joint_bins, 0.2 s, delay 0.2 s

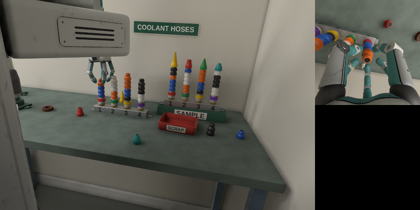R joints -52 44 105 0 31 -30, 376 411 1027, 1 0 -100, 12 99 0, 48, tips 0 -32 146, 31 -10 145, 18 26 146, -19 25 146, -31 -10 146. Torso joints 911. Base. Camera -85 -428 1231, 68 65 -33, 70 -71 6

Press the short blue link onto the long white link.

128 125 129 128 130 128 68 128 130 128 128 128 128 127 127 128 129 127 128 128 128 128 128 128 128 128
